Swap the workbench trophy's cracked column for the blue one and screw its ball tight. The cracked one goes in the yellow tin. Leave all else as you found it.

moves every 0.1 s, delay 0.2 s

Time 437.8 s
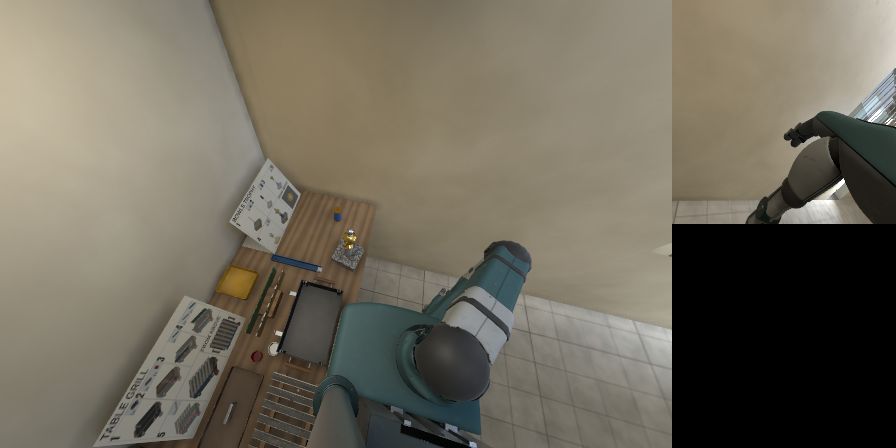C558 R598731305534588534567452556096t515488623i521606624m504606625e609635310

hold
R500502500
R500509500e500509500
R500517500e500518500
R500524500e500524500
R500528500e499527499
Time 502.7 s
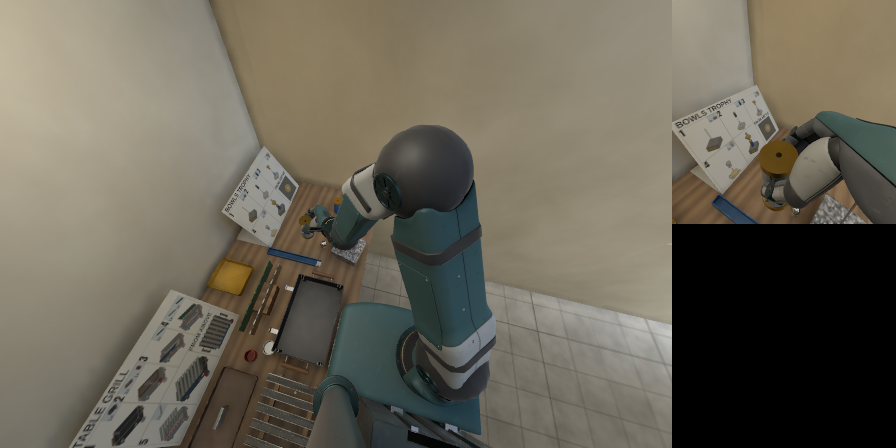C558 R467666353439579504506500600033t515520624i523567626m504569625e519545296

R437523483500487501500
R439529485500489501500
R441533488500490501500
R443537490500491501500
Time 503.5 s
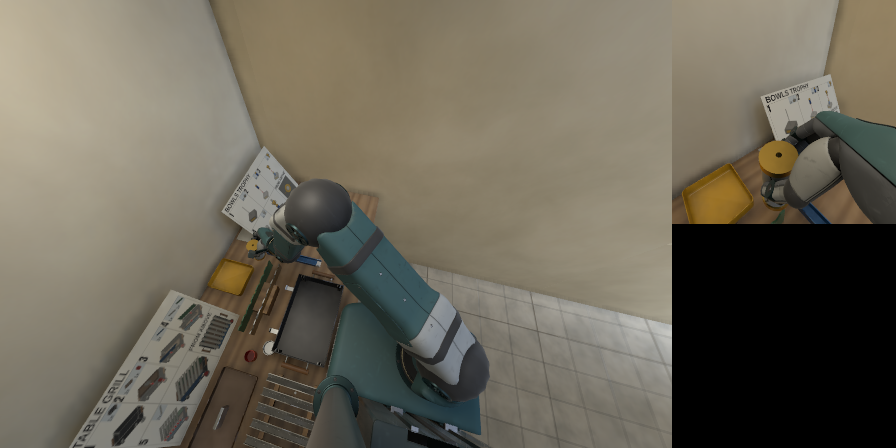C558 R419690343441579486477501597033t515520624i523567626m504569625e490571300

R447541493501494501500
R447541493500494501500t505533489i497476491
R448541493500495501500
R454543494500495501500
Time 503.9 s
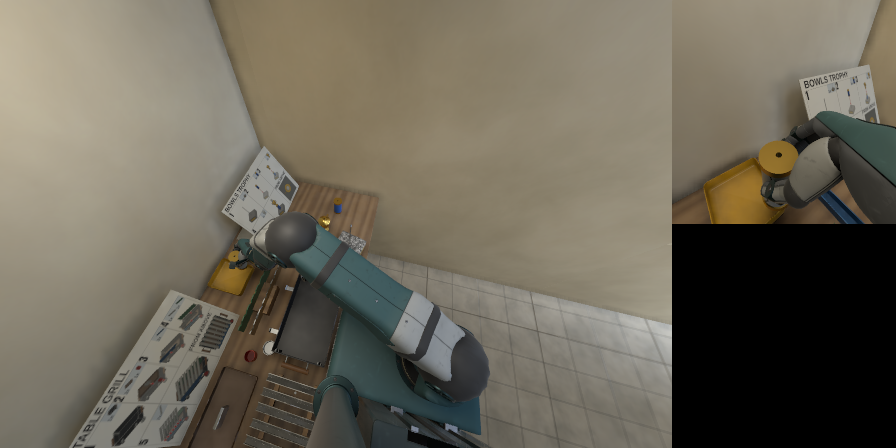C558 R397707339442579480468500595033t516520624i522567626m504569625e479592299

R462543495500496500500
R477537498
R490529499501499501500
R499517501
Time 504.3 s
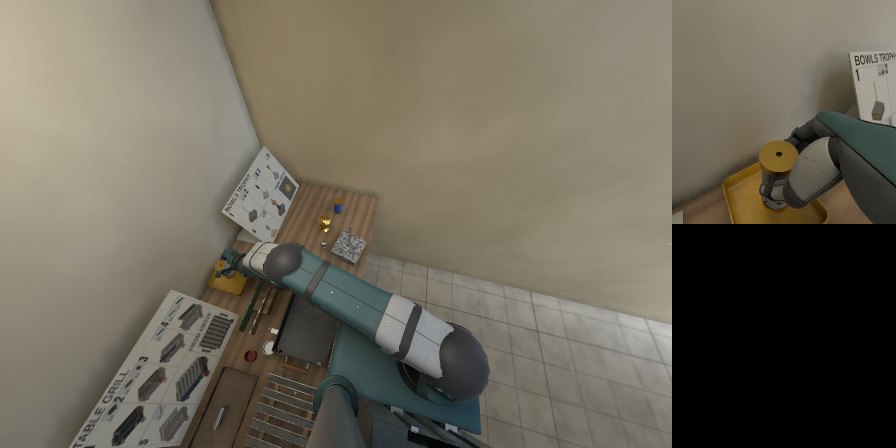C558 R381723336444579477463501593033t517520624i520568626m504568625e474615296

hold
hold
Rt502533490m501491497
hold
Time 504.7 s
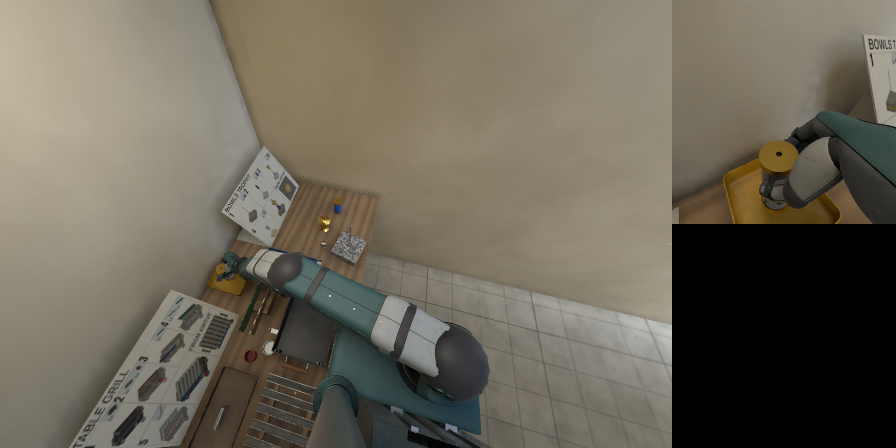C558 R381727337443579477462500593033t517520624i520568626m504568625e474621295

hold
R503509500501500500500
R506517499502499500500
R509523499503499500500t501533490
R509521499503499501500
